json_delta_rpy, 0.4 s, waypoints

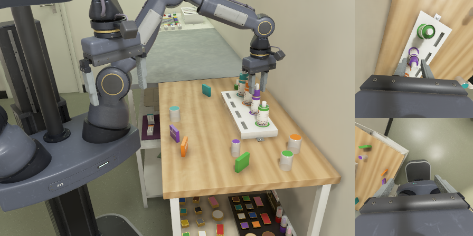R 373 56 309, 0 0 -100, 0 -100 0, 110. L 330 619 123, 0 -1 -100, -27 -96 0, 37. Base. Camera 925 -224 564, -69 54 -48, 64 76 -5

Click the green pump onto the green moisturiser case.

{"right": {"position": {"x": -0.1, "y": -0.4, "z": 0.0}, "rotation": {"roll": 0.1, "pitch": -0.1, "yaw": 0.0}}, "left": {"position": {"x": -11.9, "y": 9.1, "z": 52.1}, "rotation": {"roll": 0.0, "pitch": 0.0, "yaw": -1.5}, "grip": 0.43}}
